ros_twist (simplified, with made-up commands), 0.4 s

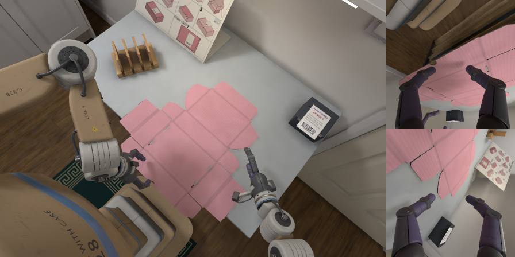R 517 -166 927, 55 63 -54, 19 54 82, 62, tips 0 -40 146, 0 39 146. L 265 67 879, 30 -18 -94, 52 85 0, 62, tips 0 40 146, 0 -39 147. Base. Camera 256 -121 1670, 27 20 -94, 67 -74 4

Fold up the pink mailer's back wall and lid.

right_twist: {linear: {x: 0.071, y: -0.026, z: 0.006}, angular: {x: 0.57, y: -0.06, z: -0.29}}
right_gripper: {position: 0.062}
right_thumb: {thumb_x: 0.000, thumb_y: 0.000, thumb_z: 0.000}
right_index: {index_x: 0.000, index_y: 0.000, index_z: 0.000}
left_twist: {linear: {x: 0.000, y: 0.002, z: 0.000}, angular: {x: 0.00, y: 0.00, z: 0.00}}
left_gripper: {position: 0.062}
left_thumb: {thumb_x: 0.000, thumb_y: 0.000, thumb_z: 0.000}
left_index: {index_x: 0.000, index_y: 0.000, index_z: 0.000}
cmd_vel: {linear: {x: 0.000, y: 0.000}, angular: {z: 0.000}}
